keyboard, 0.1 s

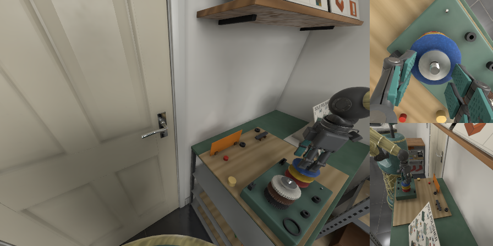R 453 371 307, 0 100 1, -46 1 -89, 54. Camera 561, 0 56 83, 100 0 0

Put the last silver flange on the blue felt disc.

> z6
